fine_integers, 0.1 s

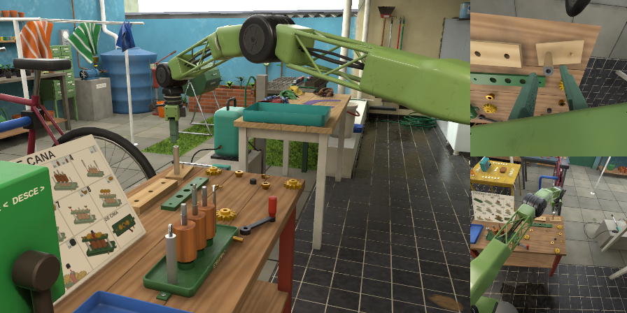R 1122 -359 141, 0 0 -100, 45 -89 0, 40. Base. Camera 263 847 524, 43 -85 -29, -89 -45 0
112177,-35889,14095,30518,7318,50,3998,0,0,0

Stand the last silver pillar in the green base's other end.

112066,-35976,13495,30516,7319,50,3998,1,-17,0
